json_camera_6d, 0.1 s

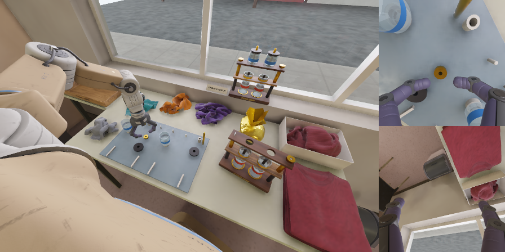R 604 155 202, 32 41 85, -63 -58 52, 126, tips 0 -74 146, 0 74 147. L -228 45 751, 0 67 74, 85 -39 35, 35, tips 0 26 130, 0 -26 131. Base. Head 36 48. Camera 626, 0 -67 -74
{"right": {"position": [0.604, 0.155, 0.202], "rotation": [-0.706, 0.703, -0.079, -0.633, -0.578, 0.515], "gripper": 0.126, "thumb": [0.000, -0.074, 0.146], "index": [0.000, 0.074, 0.147]}, "left": {"position": [-0.228, 0.045, 0.751], "rotation": [-0.525, -0.632, 0.570, 0.851, -0.389, 0.352], "gripper": 0.035, "thumb": [0.000, 0.026, 0.130], "index": [0.000, -0.026, 0.131]}, "base": [0.000, 0.000, 0.000], "head": [0.627, 0.837]}

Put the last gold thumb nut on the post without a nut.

{"right": {"position": [0.604, 0.155, 0.203], "rotation": [-0.707, 0.703, -0.079, -0.633, -0.578, 0.515], "gripper": 0.126, "thumb": [0.000, -0.074, 0.146], "index": [0.000, 0.074, 0.147]}, "left": {"position": [-0.234, 0.048, 0.756], "rotation": [-0.529, -0.630, 0.568, 0.848, -0.392, 0.355], "gripper": 0.035, "thumb": [0.000, 0.026, 0.130], "index": [0.000, -0.026, 0.131]}, "base": [0.000, 0.000, 0.000], "head": [0.626, 0.837]}
